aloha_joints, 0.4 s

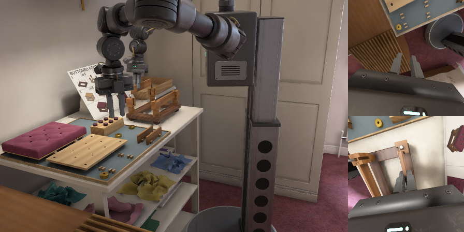R joints 103 48 -113 112 -64 4 -94, 498 -291 174, 7 18 -98, 93 -38 -1, 7. L joints 126 57 -125 121 -77 14 94, 430 401 255, 0 0 -100, -83 -56 0, 24. Torso joints 779. Base. Camera 167 1342 575, 8 -94 -33, -100 -7 -3
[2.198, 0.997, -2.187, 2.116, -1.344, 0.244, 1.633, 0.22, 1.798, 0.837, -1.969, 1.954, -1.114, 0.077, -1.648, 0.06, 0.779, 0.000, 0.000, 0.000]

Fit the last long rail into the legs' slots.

[2.198, 0.997, -2.187, 2.117, -1.344, 0.243, 1.634, 0.22, 1.750, 0.831, -1.977, 1.938, -1.085, 0.038, -1.665, 0.00, 0.779, 0.000, 0.000, 0.000]
